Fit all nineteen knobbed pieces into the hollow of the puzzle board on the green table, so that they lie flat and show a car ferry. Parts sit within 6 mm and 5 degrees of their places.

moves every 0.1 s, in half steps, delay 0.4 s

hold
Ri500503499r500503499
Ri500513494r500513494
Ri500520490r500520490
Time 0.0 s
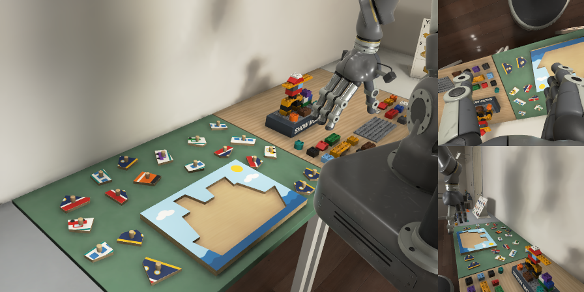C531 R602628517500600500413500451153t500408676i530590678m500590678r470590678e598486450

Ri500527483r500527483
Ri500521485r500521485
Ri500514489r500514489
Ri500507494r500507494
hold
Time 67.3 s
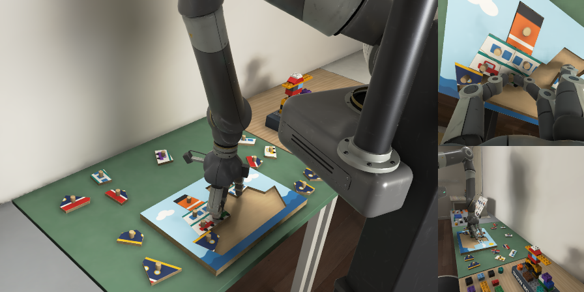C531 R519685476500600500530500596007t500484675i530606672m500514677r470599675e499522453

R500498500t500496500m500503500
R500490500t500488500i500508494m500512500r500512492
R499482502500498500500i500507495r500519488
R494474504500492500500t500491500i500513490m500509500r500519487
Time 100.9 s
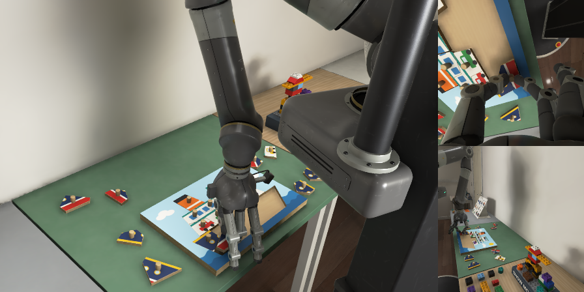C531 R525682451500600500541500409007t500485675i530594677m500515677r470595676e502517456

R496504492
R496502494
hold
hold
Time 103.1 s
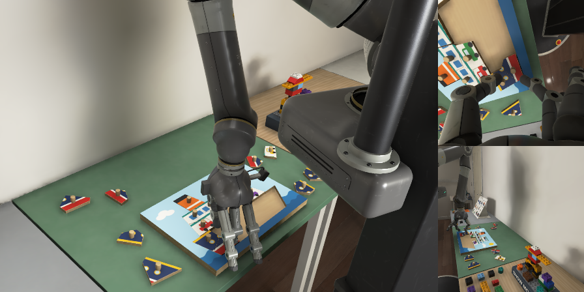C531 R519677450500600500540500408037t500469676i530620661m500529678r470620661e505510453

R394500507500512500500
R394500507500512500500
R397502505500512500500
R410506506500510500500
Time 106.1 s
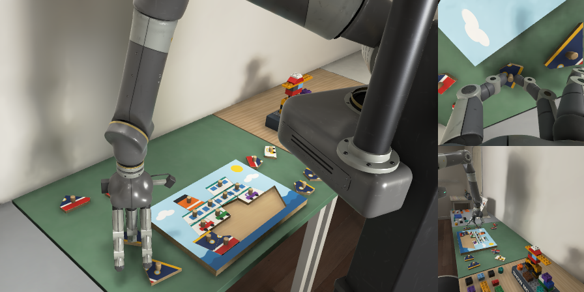C531 R466687454499600501520501402011t500480676i530621660m500514679r470624657e497524446

R506476500500506500500t500509496i500493505r500493506
R512468502500512500500i500492506r500492506
R524462504500526500500i500492506m500486494r500492506
R540462507498542499500i500492505r500492505
R556468510498558499500r500492505
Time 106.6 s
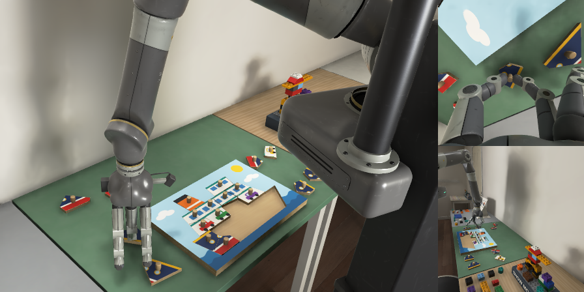C531 R467685454500600501520501402008t500481675i530618663m500512678r470620661e498522446

R567476514500572500500r500492505
R573488514500580500500i500494503r500492505
R577496515500582500500i500493504r500492505
R579500516499582497500i500493504r500491504
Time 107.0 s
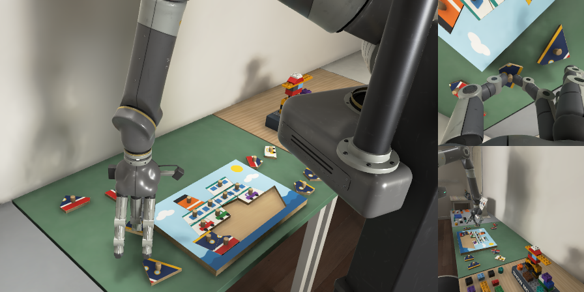C531 R473677455499600500494500400007t500482675i530608670m500512678r470610668e502513447

R579500516499582497500
R579500516500582500500
R577500515500582500500e533498591
R577500515498582499500e542504607
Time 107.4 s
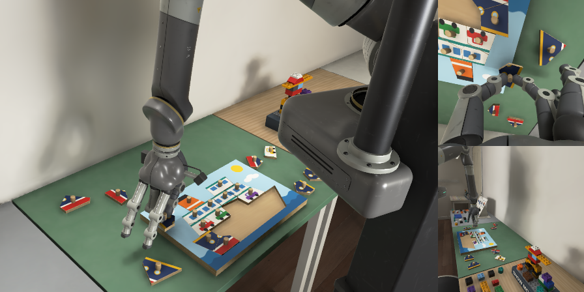C531 R490675458499600501437500422007t500482675i530601674m500512678r470601674e506508452

R577500515498580499500e551510612
R568502512500570500500e554516604
R558506511500560500500e552522591
R542510508498546499500e541526573
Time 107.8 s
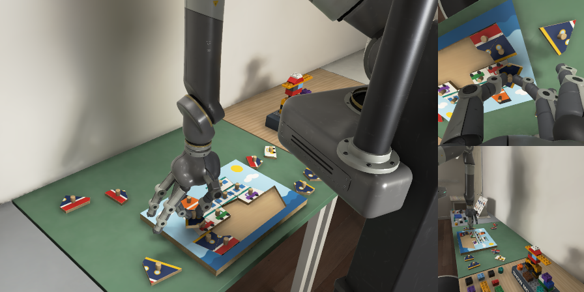C531 R507675462500600501403500475007t500482675i530598675m500512678r470595676e513507471

R530514504498532499500e528528554
R518518502500520500500e515528537
R510518501500510500500e507526523
R504514501e502520513
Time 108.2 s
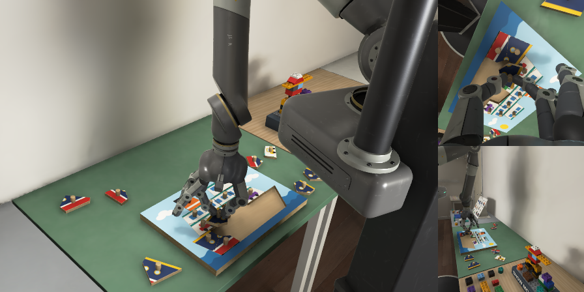C531 R521676464500600500404500526007t500482675i530598675m500512678r470595676e524512492

R500512500e497514508
R500508500e497510503
R500504500e499506502
Re500502500
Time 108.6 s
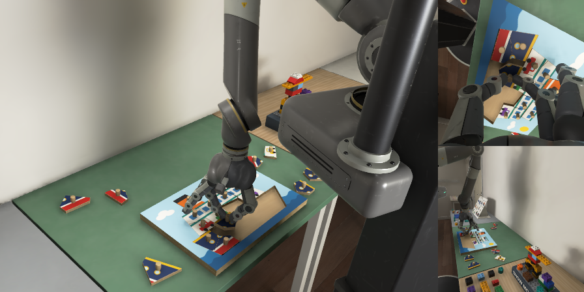C531 R525679465500600500408500539007t500482675i530598675m500512678r470595675e526517498

hold
hold
R497502501502502501500
R496506501
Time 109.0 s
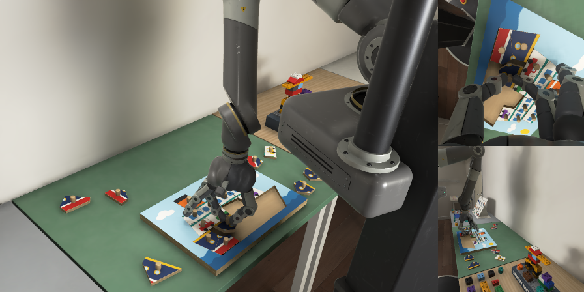C531 R525681465500600500408500539007t500482675i530598675m500512678r470595675e526519498

R496510501
R498512499
R498512499
R496510499
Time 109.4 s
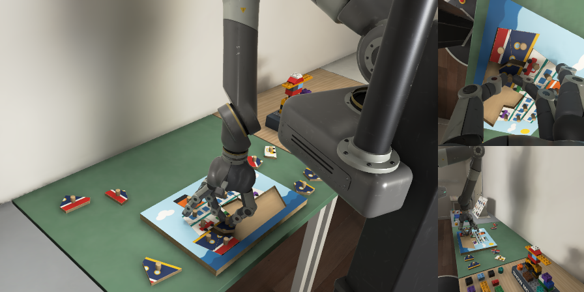C531 R524682465500600501408500540007t500482675i530598675m500512678r470595675e525520498

R493506496
R489504494
R491502495
R495500496
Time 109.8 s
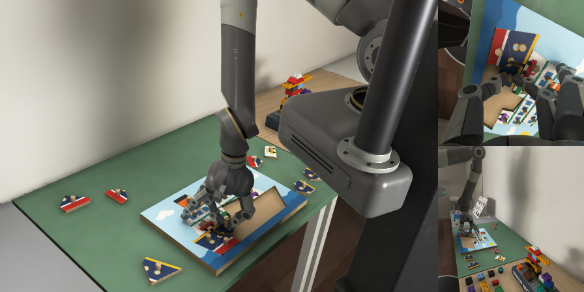C531 R524684465500600501408500539007t500482675i530598675m500512678r470595675e524522499

R498500499
hold
hold
Rt500504499m500493498
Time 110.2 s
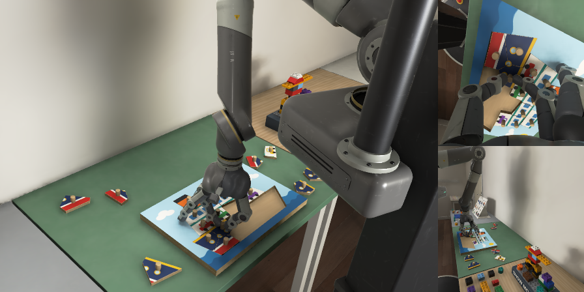C531 R522685464500600501408500540007t500482675i530598675m500512677r470595675e523523497

R498498499t500501500m500500501
Rt500499500m500502500
Rt500497500m500503500
R500500500t500496499m500504499
Rt500492500i500508496m500510500r500508496
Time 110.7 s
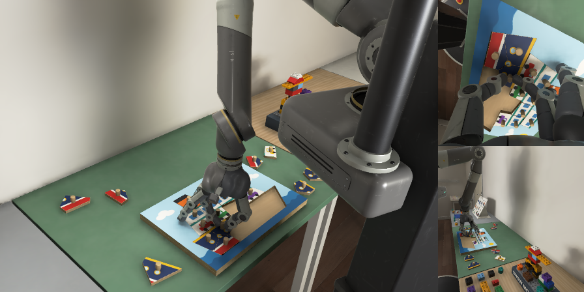C531 R522685464500600501408500540009t500481676i530598675m500513678r470595675e523522497

R502492501t500488500i500516491m500514500r500515492
R501482498t500492500i500515490r500522487
R494472492t500496500i500510493r500518488
R484468484500502500500i500506495m500503500r500513490
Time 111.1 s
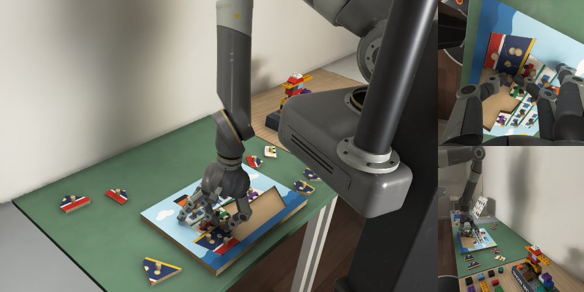C531 R522684464500600501408500539018t500476675i530600675m500518678r470597675e523522497

R468472470500506500500i500513490r500508494
R454478455498508499500i500513489r500505496
R436488439498510499500
R421496427500512500500i500505496e446490404
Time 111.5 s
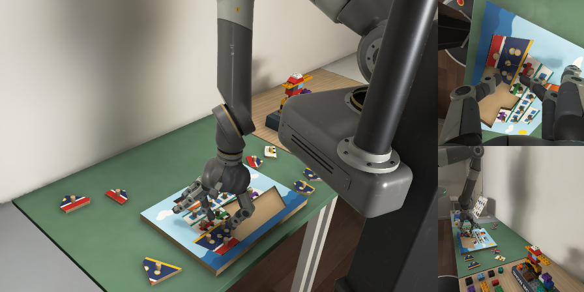C531 R520679462500600501408499540037t500469675i530612667m500529678r470619661e522516493

R417500420500512500500i500505496r500503497e447496394
R417500420500512500500i500503497e455496390
R427504429500510500500
R439508444499510502500i500502498
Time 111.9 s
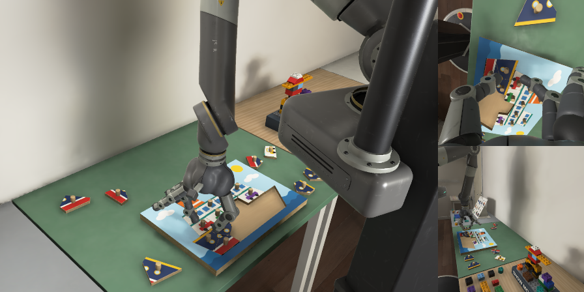C531 R507676449500600500412500547038t500469675i530622660m500529678r470621660e512512475

R455514459499508502500
R469518473500504500500r500504496
R482518484500502500500
R492516491r500503497
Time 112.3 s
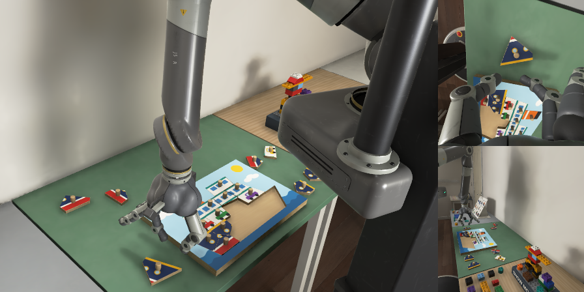C531 R490677434500600500416500554038t500469675i530622659m500529678r470622660e504513456

R496510499
hold
hold
R500500500r500503497
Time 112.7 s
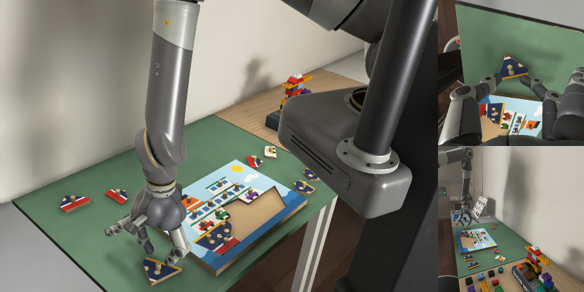C531 R486681429500600500417500556038t500469675i530623659m500529678r470622660e501518454

hold
hold
R502510501t500503500i500502498m500496500r500504496
R501520503t500504500m500495500
R501522503t500504500
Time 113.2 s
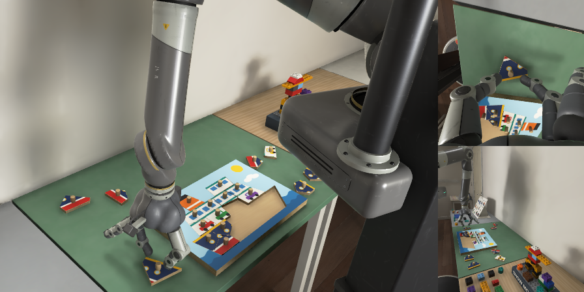C531 R485682429500600500417500556038t500469675i530623659m500529678r470620661e501518454

R499518502t500504500m500495500
R500512500t500504500m500495500
R500508500t500504500m500495500
R500504500t500504500m500495500
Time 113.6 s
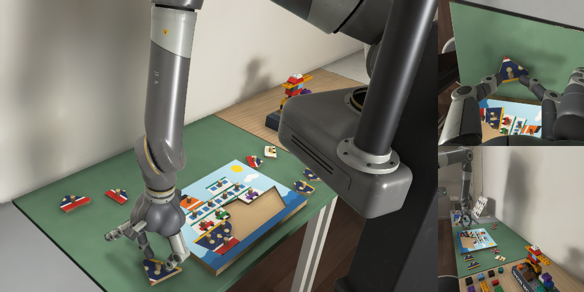C531 R486685430500600500417500556030t500472675i530622659m500525678r470620661e500521453

R500502500t500504500m500495500
Rt500504500m500495500
Rt500504500m500495500
Rt500504500m500495500
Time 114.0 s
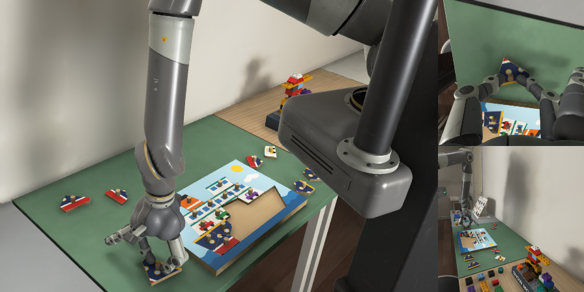C531 R486687430500600500417500556020t500476675i530622659m500520678r470620662e499523453

Rt500504501m500495500
R500494500t500501500m500498499
R502486501t500503498i500501499m500493496r500503497
R506476506500498500500t500507497i500496503m500487494r500499501
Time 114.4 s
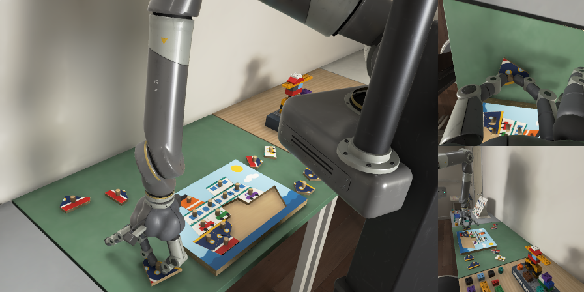C531 R486687430500600500417500556011t500480675i530622659m500514678r470620662e499523453

R513468513500494500500t500508496i500493506m500486494r500495504
R527462526500488500500t500509497i500492506r500494505
R544462540500480500500i500494504r500493505
R559468556500474500500i500495503r500494504
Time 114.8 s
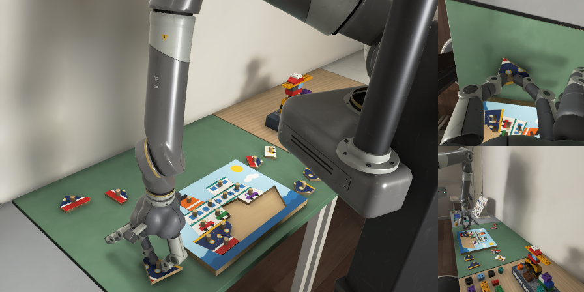C531 R486685430500600500417500556008t500481675i530620661m500513677r470618663e500520453

R572476568500468500500t500508497i500494504
R581488578501464498500i500493504e542488590
R585496581501462498500
R585500581500462500500i500495502r500503498
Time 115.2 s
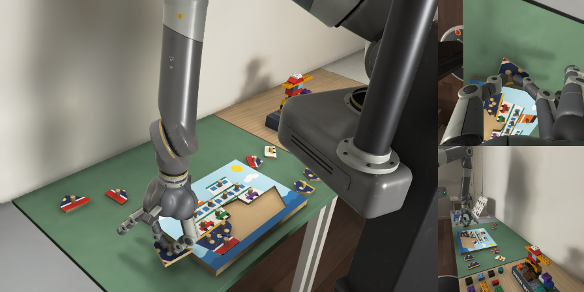C531 R495677438499600500410499543007t500482675i530610669m500512677r470608670e506511459

R585502581500462500500i500495502
R585502581501462498500i500495503
R585500581501462498500i500494503e563498570
R583498581501462498500e570496568
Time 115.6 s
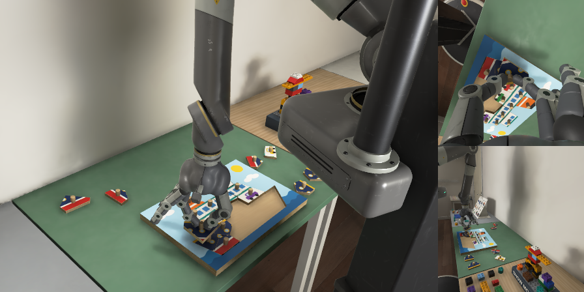C531 R513675456499600501401499516007t500482675i530602673m500512677r470604673e517510480

R585500581501462498500e569496559
R585500581501462498500e569494551
R581500578501464498500e572494543
R573502571502468501500e562496536
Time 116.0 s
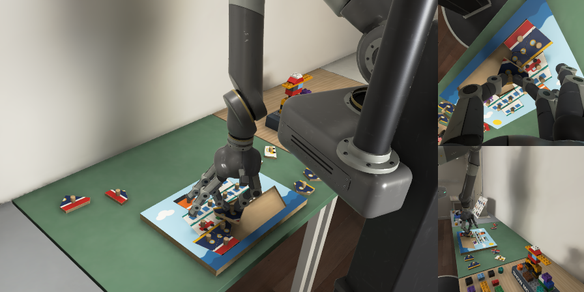C531 R531675474500600500401500486007t500482675i530596676m500512677r470604673e532510497

R562504561502472501500e552500528
R544510544501480498500e537508523
R528516529501486498500e521514518
R517518518501492498500e508518513
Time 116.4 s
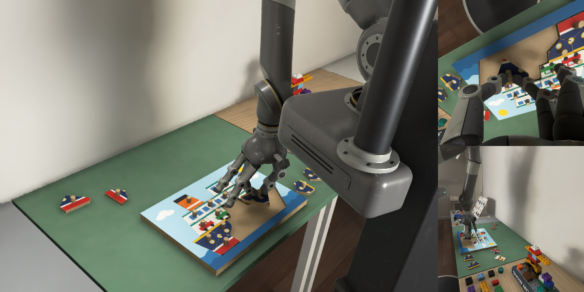C531 R549675491500600500409500459007t500482675i530595676m500512677r470604673e548509508

R510516508500496500500e501518511
R503514503
R499512502
R498508499
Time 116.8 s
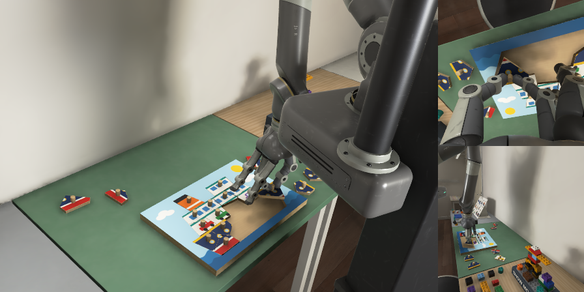C531 R557678499500600500415500448007t500482675i530595676m500512677r470604673e554511512

hold
hold
hold
R500504500500496500500
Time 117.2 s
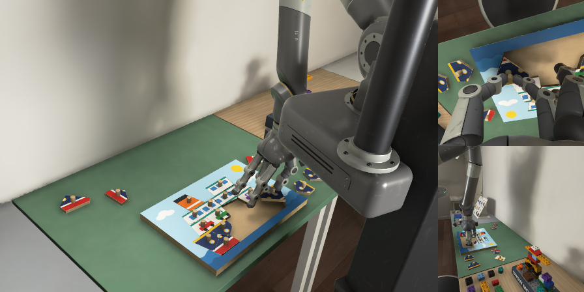C531 R557681499500600500415500448007t500482675i530595676m500512677r470604673e554514514

R499506502500494500500
R497510501
R500512500
R502512501
R501510504
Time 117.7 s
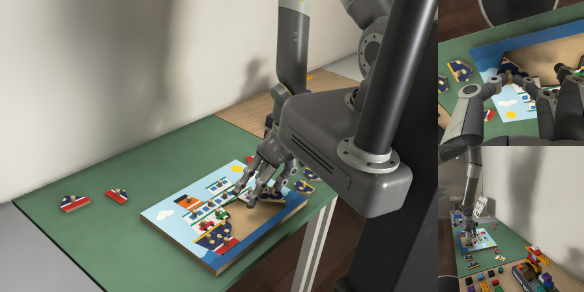C531 R557681499500600500416500446007t500482675i530595676m500512677r470604673e553515514

R501506509
R503504509
R502502507
R501500504
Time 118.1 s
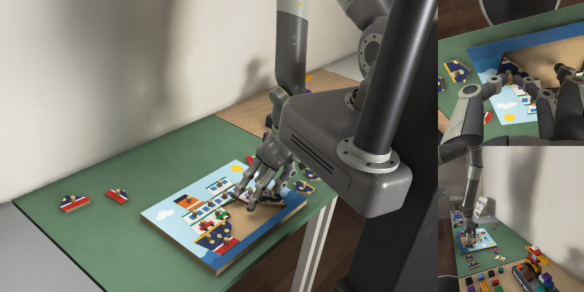C531 R557684499500600500416500445007t500482675i530595676m500512677r470604673e553518515

hold
hold
Rt500506498m500491497r500503498
Rt500502499m500497499r500501499
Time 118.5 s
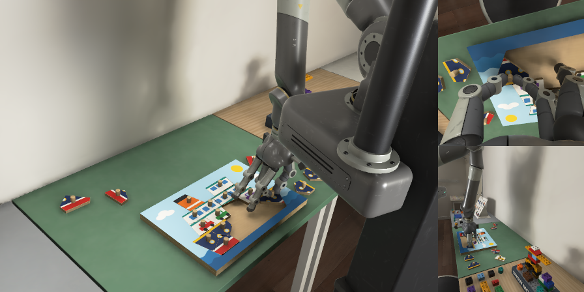C531 R557685501500600500416500445007t500482675i530595676m500512677r470605673e553518516

Rt500499500m500501500r500501500
R500498500t500498500m500502500
Rt500497500m500503500r500502499
R500498500t500496500m500504500
R500492500t500488500i500514492m500514500r500510493
R501482503t500490500i500519489r500510493
R503472509500506500500i500523486r500509493
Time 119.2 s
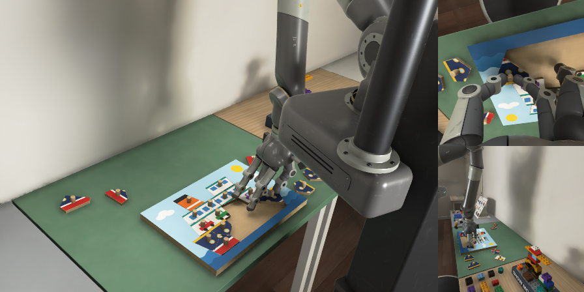C531 R557684501500600500416500445012t500480675i530595676m500515678r470604673e553518516

R503468522500516500500i500517488r500510492
R504472546500532500500i500510492r500510492
R507478568500546500500i500505495m500501500r500508493
R509488592500564500500i500503497
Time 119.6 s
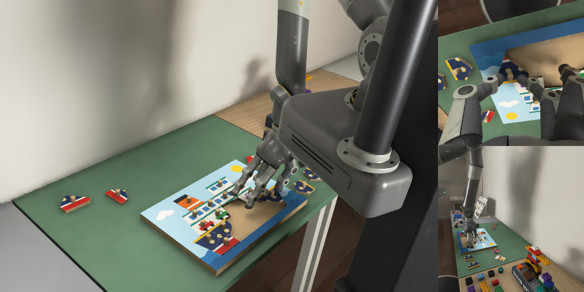C531 R557682502500600500416500446033t500471675i530610668m500527678r470613667e555513514

R511496611500576500500
R513500618499582502500r500503497
R512500620499582502500r500503497
R512498620500582500500r500503497
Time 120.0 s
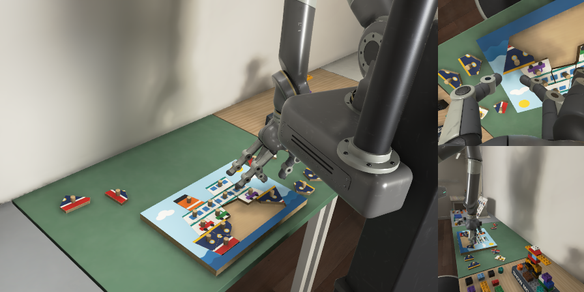C531 R559676513500600501404500472037t500469675i530623658m500529678r470622659e561508513

R512500616500580500500e460534506
R509504604500572500500r500503497e460540508
R507510587500560500500r500503497e469544511
R506516563502544501500r500503497e479542512
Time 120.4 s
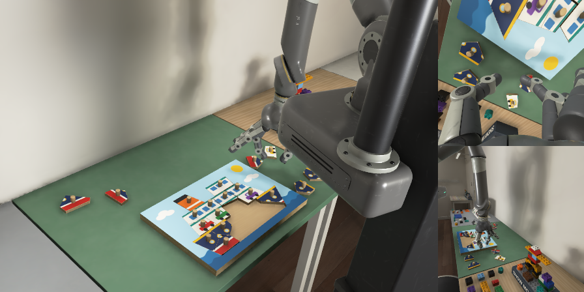C531 R562676540500600500406500535038t500469675i530624657m500529678r470619662e562512516

R505520542503528499500e488536511
R502518524503516499500r500505496e495526509
R502514513502508501500e498518506
R503510505r500506495e501512504
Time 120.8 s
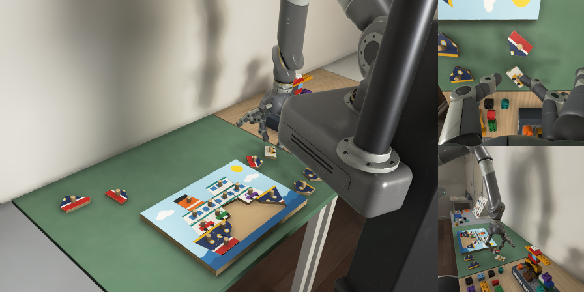C531 R563677561499600499436500577038t500469675i530624657m500529678r470617664e554521518

R502506501r500505496e501506503
Rr500504496e502500501
Rr500503497
hold
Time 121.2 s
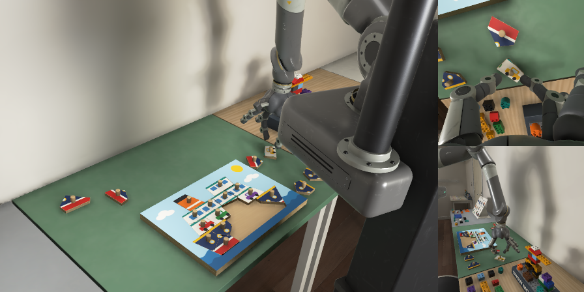C531 R564681566500600500445500584038t500469675i530624657m500529678r470620661e553526519

hold
R498510499t500504500m500495500
R497520501
R499524502m500495500
